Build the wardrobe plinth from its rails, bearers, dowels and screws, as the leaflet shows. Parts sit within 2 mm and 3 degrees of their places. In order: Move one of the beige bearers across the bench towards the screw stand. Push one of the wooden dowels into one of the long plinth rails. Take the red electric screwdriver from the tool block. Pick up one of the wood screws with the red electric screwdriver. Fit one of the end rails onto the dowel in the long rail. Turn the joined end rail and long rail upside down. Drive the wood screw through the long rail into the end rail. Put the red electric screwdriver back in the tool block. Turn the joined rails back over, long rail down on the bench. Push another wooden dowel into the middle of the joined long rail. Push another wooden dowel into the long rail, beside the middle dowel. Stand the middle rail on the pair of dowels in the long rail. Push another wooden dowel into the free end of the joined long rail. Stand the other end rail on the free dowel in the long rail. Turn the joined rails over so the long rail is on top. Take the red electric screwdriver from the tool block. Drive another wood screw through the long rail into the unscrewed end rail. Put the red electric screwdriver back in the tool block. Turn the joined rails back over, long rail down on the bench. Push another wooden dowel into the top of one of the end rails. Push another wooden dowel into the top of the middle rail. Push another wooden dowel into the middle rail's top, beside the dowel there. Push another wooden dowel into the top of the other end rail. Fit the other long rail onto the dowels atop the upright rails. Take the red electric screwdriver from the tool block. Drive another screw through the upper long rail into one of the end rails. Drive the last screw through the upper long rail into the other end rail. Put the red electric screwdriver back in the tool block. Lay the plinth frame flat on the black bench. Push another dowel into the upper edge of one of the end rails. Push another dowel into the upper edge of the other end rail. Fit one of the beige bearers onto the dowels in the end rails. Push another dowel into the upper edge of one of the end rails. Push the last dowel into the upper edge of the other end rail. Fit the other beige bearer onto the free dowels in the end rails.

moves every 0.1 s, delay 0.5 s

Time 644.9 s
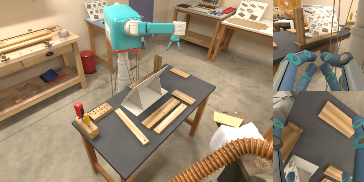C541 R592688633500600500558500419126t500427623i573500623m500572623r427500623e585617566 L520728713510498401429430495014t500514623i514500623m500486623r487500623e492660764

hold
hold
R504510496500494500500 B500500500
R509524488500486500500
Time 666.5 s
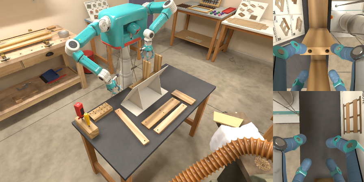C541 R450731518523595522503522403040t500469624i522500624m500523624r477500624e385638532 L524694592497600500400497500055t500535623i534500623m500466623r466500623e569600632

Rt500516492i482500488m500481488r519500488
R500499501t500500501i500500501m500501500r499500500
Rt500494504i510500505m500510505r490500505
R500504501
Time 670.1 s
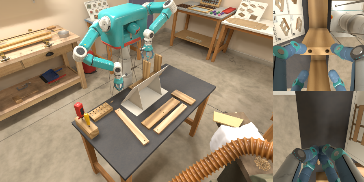C541 R462736532500600499501499400001t500493625i507500625m500508625r492500625e397653529 L524694592497600500400497500055t500535623i534500623m500466623r466500623e569600632

R474513472500498500500t500484499i516500499m500515499r486500499
R470513469i514500500m500514500r487500500
R473510475500499500500
R480506483
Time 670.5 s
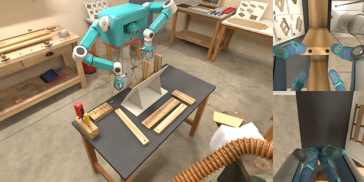C541 R462737531500600500501500400000t500494624i507500624m500507624r492500624e396652529 L524694592497600500400497500055t500535623i534500623m500466623r466500623e569600632

R489502492i501500500
hold
hold
R500499500
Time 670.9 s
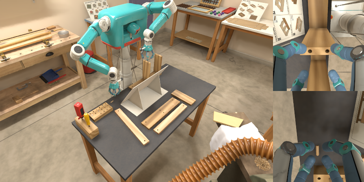C541 R451742519500600500503500400028t500479623i521500623m500520623r480500623e391649531 L524694592497600500400497500055t500535623i534500623m500466623r466500623e569600632

hold
R500501500
R500508501
R500516500
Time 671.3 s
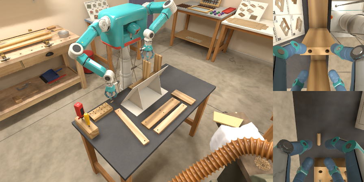C541 R447744516500600500503500400032t500477623i523500623m500523623r477500623e390648531 L524694592497600500400497500055t500535623i534500623m500466623r466500623e569600632

R500519500
R500519500
R499518500
R499515500
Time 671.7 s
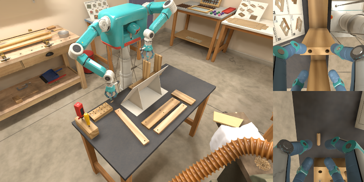C541 R447744516500600500503500400032t500477623i523500623m500523623r477500623e390648531 L524694592497600500400497500055t500535623i534500623m500466623r466500623e569600632

R500508501
hold
hold
hold
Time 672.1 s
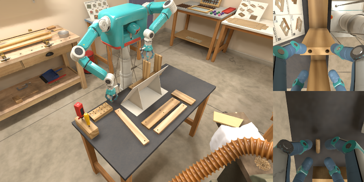C541 R447753516500600500503500400032t500477623i523500623m500523623r477500623e393655532 L524694592497600500400497500055t500535623i534500623m500466623r466500623e569600632

R500501501
hold
hold
Rt500505500i496500500m500496500r504500500
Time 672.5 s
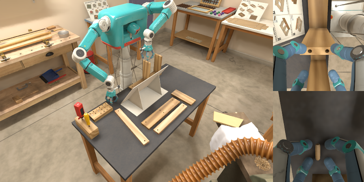C541 R447756516500600500503500400032t500477623i523500623m500523623r478500623e394657532 L524694592497600500400497500055t500535623i534500623m500466623r466500623e569600632

R500500501
Rt500505500i496500500m500496500r504500500
R499499501t500505500i496500500m500496500r504500500
Rt500505500i496500500m500496500r504500500
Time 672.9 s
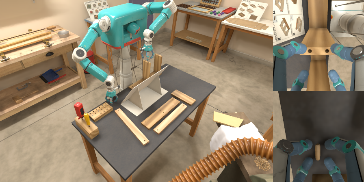C541 R447756516500600500503500400032t500477623i523500623m500523623r478500623e394657532 L524694592497600500400497500055t500535623i534500623m500466623r466500623e569600632

Rt500505500i496500500m500496500r504500500
R500500500t500505500i495500500m500496500r504500500
Rt500505500i495500500m500496500r504500500
Rt500505500i495500500m500496500r504500500
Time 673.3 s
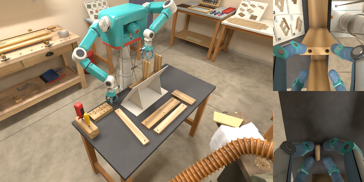C541 R447756516500600500503500400023t500482623i519500623m500519623r481500623e394657532 L524694592497600500400497500055t500535623i534500623m500466623r466500623e569600632

Rt500499500i501500500m500495500r505500500
R499500500i501500500m500500499r505500500
Rt500501499i498500499m500499499r501500499
R499499501t500507497i492500496m500494497r504500497
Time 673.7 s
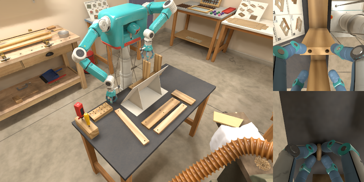C541 R447756516500600500503500400013t500488623i514500623m500515623r485500623e394657532 L524694592497600500400497500055t500535623i534500623m500466623r466500623e569600632

Rt500508497i489500495m500490496r508500495
hold
R500500500i492500497
Rt500506497i491500496m500491495r508500496
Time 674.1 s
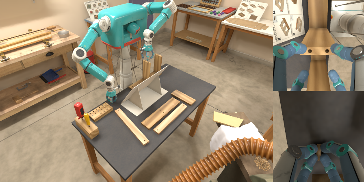C541 R447756516500600500503500400011t500488623i514500624m500513623r489500624e394657532 L524694592497600500400497500055t500535623i534500623m500466623r466500623e569600632

Rt500507496i490500495m500489494r510500495
Rt500508496i489500494m500488493r511500494
Rt500508495i487500493m499487492r512500493
Rt500509495i486500493m499486492r513500493
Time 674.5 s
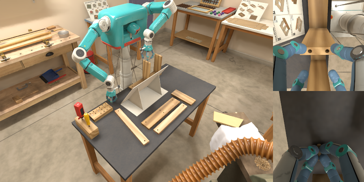C541 R447756516500600500503500400006t500492623i511500622m500511623r490500622e394657532 L524694592497600500400497500055t500535623i534500623m500466623r466500623e569600632

hold
hold
hold
R499495500i487501492m499485491r513501492
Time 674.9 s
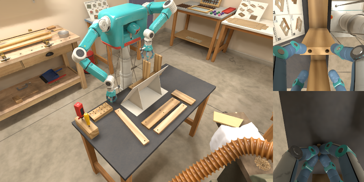C541 R447756516500600500503500400005t500492622i511500623m500511622r491500622e394657532 L524694592497600500400497500055t500535623i534500623m500466623r466500623e569600632

R499492501
R500490501i487501492m499486492r512501493
R500489500i487501492m499486492r512501493
R500489500i487501492m498485491r512501493
R500490500i487501492m498485491r513501493
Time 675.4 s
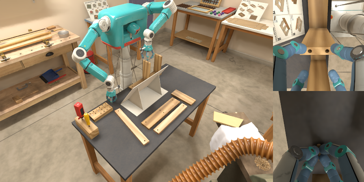C541 R447756516500600500503500400005t500493622i510500623m500511622r491500622e394657532 L524694592497600500400497500055t500535623i534500623m500466623r466500623e569600632

R500490500i487501492m498485491r512501493
R500490500t499508496i487501492m498486492r512501493
R500493500i487501492m498485492r512501493
Rt499508496i486502492m498485491r512502493
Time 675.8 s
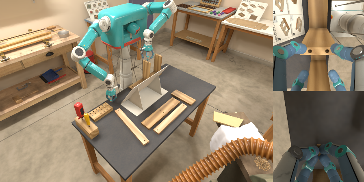C541 R447753516500600500503500400005t500493622i510500623m500511622r491500622e393654532 L524694592497600500400497500055t500535623i534500623m500466623r466500623e569600632

Rt499508496i486502492m498485491r512502493
R499499501t499508496i487502492m498485491r512502493
R501497501t499508496i487502492m498485491r512502493 L501497501
R508488504501501499500t499508496i487502492m498485491r512502493 L509491504
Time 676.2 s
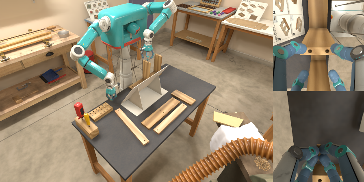C541 R447748516500600500503500400005t500493622i511500623m500511622r491500622e392651531 L524694592497600500400497500055t500535623i534500623m500466623r466500623e569600632

R517477508t499508496i487502492m498485491r512502493 L519483508
R526465512502502499500t499508496i487502492m498485491r512502493 L530473512
R534456515504503498500t499507496i487502492m497485491r512502493 L539466515
R537451517504503497500t499507496i487502492m497485491r512502493 L544462516
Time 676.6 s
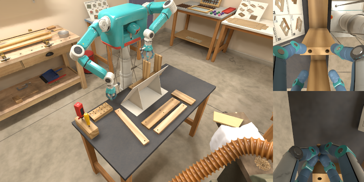C541 R447748516500600500503500400004t500493622i511500623m500511623r491500622e392651531 L524694592497600500400497500055t500535623i534500623m500466623r466500623e569600632

R539450519504503497500t499507496i487502492m497485491r512502493 L545460517
R541450521504503498500t499507496i487502492m497485491r512502493 L545459517
R542452523505503498500t499507496i487502492m497485491r512502493 L545460518501500500500e516483543
R543455525505502499500t499507496i487502492m497485491r512502493 L543462517
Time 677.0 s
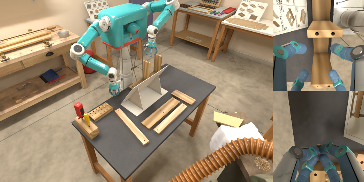C541 R456737520502600503501503400004t500493623i511500623m500511623r491500622e393648530 L534686595497600500400497500055t500535623i534500623m500466623r466500623e575596639

R543457528504502499500t499507496i487502492m497485491r512502493 L539465515
R543458530504501499500t499507496i487502492m497485490r512502493 L531472512
R541459532504501500500t499507496i487502492m497485490r512502493 L522480509
R540460534503501500500t499507496i487502493m497485491r511502494 L511489504
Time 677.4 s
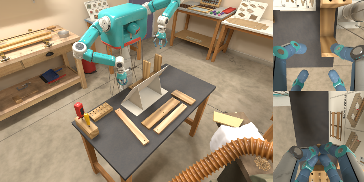C541 R476713529507599509496509400005t500493622i511500623m500511623r491500622e402644524 L556667603497600500400497500055t500535623i534500623m500466623r466500623e588585662

R540461537502500500500t499507496i487502493m497485491r511502494
R538463541501499501500t499507496i487502493m497485491r512502493
R536466546500499502500t499507496i487503492m497485490r512503493
R532472552498498503500t499507496i487503492m497485490r511503493
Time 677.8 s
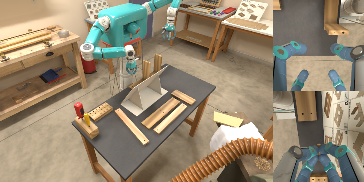C541 R493697540508599514495514401005t500492622i511500623m500511622r491500622e415644521 L569656608497600500400497500055t500535623i534500623m500466623r466500623e591583673

R528482556496497503500t499507497i487503493m497485491r511503494
R521502557493497502500t499507496i488503493m497485491r511503494
R514522553490497502500t499507496i488503493m497485491r511503494
R507535541491497502500t499507496i488503493m497485491r512503494
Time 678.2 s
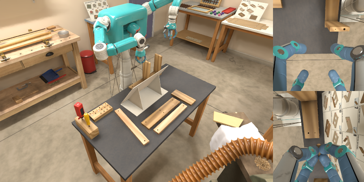C541 R512680559506599516494516401005t500492622i511500623m500511622r491500622e445641521 L571655608497600500400497500055t500535623i534500623m500466623r466500623e592582675

R502539528494498501500t499507496i488503492m497484490r512503493
R500534515497499500500t499507496i488503492m496484490r511503493
R499525506t499507496i488503493m496484491r510503494
R499513502t499507496i488503493m496484490r510503494
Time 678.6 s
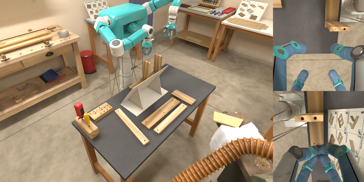C541 R522680582501600506498506400005t500492622i511500623m500511622r491500622e470640531 L571655608497600500400497500055t500535623i534500623m500466623r466500623e592582675

R499503501t499507496i488503493m496484490r510503494
Rt499507496i488503493m496484490r510503494
Rt499507496i488503493m496484490r510503494
R499499500t499507496i488503493m496484490r510503494
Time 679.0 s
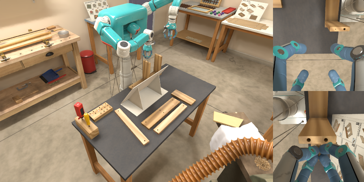C541 R523695590500600500500500400005t500492622i511500623m500511622r491500622e475647537 L571655608497600500400497500055t500535623i534500623m500466623r466500623e592582675

R498504499t499506496i488503493m496484490r510503494
R496508499499499500500t499506496i488503493m496484490r510503494
R496510499t499506497i488503493m496484490r510503494
R497509500t499506497i488503493m496484490r510503494
R499506500t499506497i488503493m496484490r510503494
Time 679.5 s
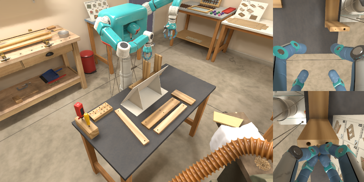C541 R523696590500600500500500400005t500492622i511500623m500511622r491500622e475648537 L571655608497600500400497500055t500535623i534500623m500466623r466500623e592582675

Rt499506497i489503493m496484490r510503494
Rt499506497i489503494m496484490r511503494
Rt499506497i489503494m496484490r510503495
Rt499506497i489503494m496484490r510503495
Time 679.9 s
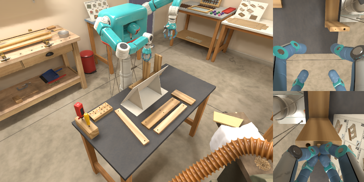C541 R522701589500600500501500400005t500492622i511500622m500510622r491500622e473650536 L571655608497600500400497500055t500535623i534500623m500466623r466500623e592582675

Rt499506497i489503494m496484490r511503494
R499502500t499506497i489503494m496484490r511503494
Rt499506497i489503494m496484490r510503494
Rt499506497i489503494m496484490r510503495
Rt499506497i489503494m496484490r510503495
Rt499506497i489503494m496484490r510503495
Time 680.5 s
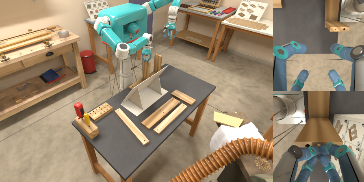C541 R522701589500600500501500400004t500492622i510500622m500510622r491500622e473650536 L571655608497600500400497500055t500535623i534500623m500466623r466500623e592582675

R500499500500500500500t499506497i489504494m496484490r510504494
Rt499506497i489504494m496484490r510504494
Rt499506497i489504494m496484490r510504495
R499499501t499506497i489504494m496484490r510504495
Rt499506497i489504494m496484490r510504495
Rt499506497i489504494m496484490r510504494
Rt499506497i489504494m496484490r510504494
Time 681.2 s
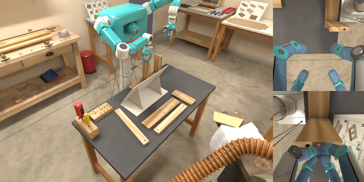C541 R522701589500600500501500400005t500492622i511500622m500510622r491500622e473650536 L571655608497600500400497500055t500535623i534500623m500466623r466500623e592583675

Rt499506497i489504494m496484490r510504494
Rt499506497i489503494m498485491r509503495
Rt499503499i495502498m498493496r505502498
Rt500499500i501500500m500501500r499500500
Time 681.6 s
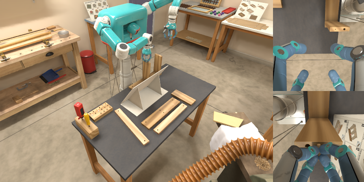C541 R522701589500600500501500400005t500492622i511500622m500510622r491500622e473650536 L571655608497600500400497500055t500535623i534500623m500466623r466500623e592582675

Rt500498500i502500500m500502500r498500500
Rt500497500i503500500m500503500r497500500
Rt500496500i504500500m500504500r496500500
R500499500t500489500i510500500m500510500r490500500
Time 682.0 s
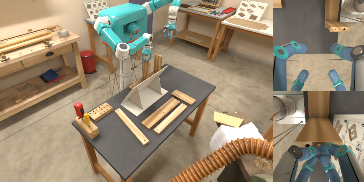C541 R522701589500600500501500400005t500492622i511500622m500510622r491500622e473650536 L571655608497600500400497500055t500535623i534500623m500466623r466500623e592582675

Rt500488501i510500501m500510501r490500501
Rt500492501i506500501m500506501r493500501
Rt500497501
hold
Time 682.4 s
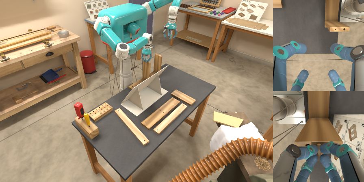C541 R522701589500600500501500400011t500489622i513500622m500513622r488500622e473650536 L571655608497600500400497500055t500535623i534500623m500466623r466500623e592582675

hold
Rr499500500
hold
hold
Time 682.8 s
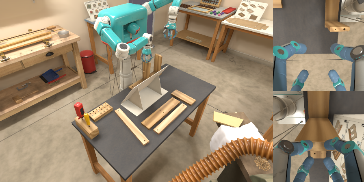C541 R522701589500600500501500400030t500478623i522500623m500522623r479500623e473650536 L571655608497600500400497500055t500535623i534500623m500466623r466500623e592582675

hold
hold
hold
R499488499500502500500t500499500i501500500m500501500r499500500
